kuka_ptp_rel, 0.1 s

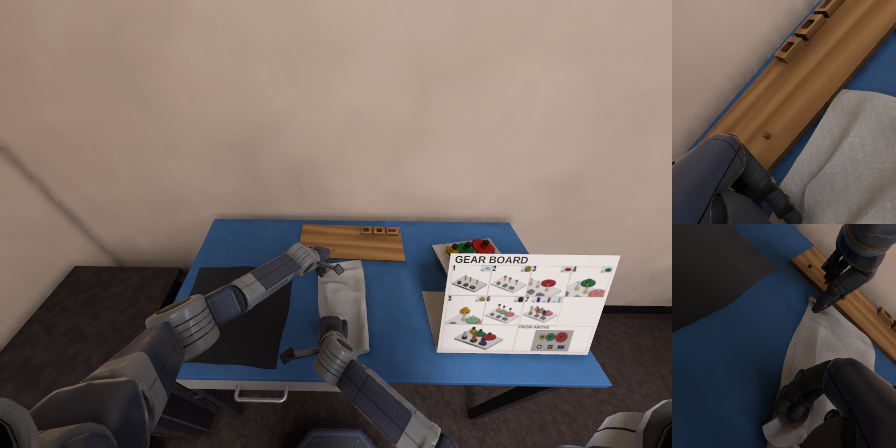R joints -31 1 -17 84 -28 -60 53, 381 26 858, -2 0 -100, 100 7 -2, 42, tips 15 20 124, 24 77 126, 7 77 125, -10 41 65, -22 40 58. L joints 10 48 -75 40 34 -32 26, 625 47 857, 1 0 -100, -95 33 -1, 0, tips 17 -31 124, 18 -42 122, 6 -45 63, -10 -43 56, -22 -42 51. Torso joints 755. Base. Head 0 46. Camera 114 1 1617, 70 0 -72, 0 -100 0

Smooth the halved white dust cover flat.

R: PTP_REL {A1 -0.04, A2 -0.22, A3 -0.04, A4 0.30, A5 0.23, A6 -0.36, A7 -0.21}
R: GRIP(54.6)
R: SET_thumb({thumb_x 0.0, thumb_y -6.8, thumb_z 0.0})
R: SET_index({index_x 0.0, index_y 5.6, index_z 0.0})
R: SET_middle({middle_x 0.1, middle_y 6.3, middle_z 0.1})
R: SET_ring({ring_x 0.0, ring_y -1.0, ring_z 0.9})
L: GRIP(0.2)
